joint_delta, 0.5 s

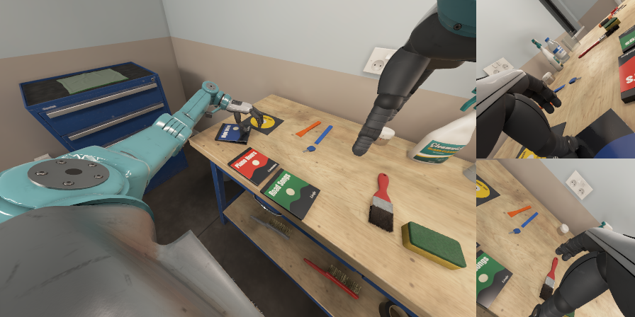R joints 134 6 -80 99 -90 100 -88, 407 46 311, 0 0 -100, 100 0 0, 96, tips 15 -12 123, 21 106 124, 4 106 125. L joints 63 43 -15 39 101 -87 -82, 601 404 50, 24 -41 -88, -45 76 -47, 50, tips 15 -14 124, 21 -79 125, 4 -79 125. Torso joints 278. Camera 139 55 436, 52 48 -71, 68 -73 0

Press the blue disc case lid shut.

R500500500499500500499500 L498489500473495506472499t500499500i500500500m500500500
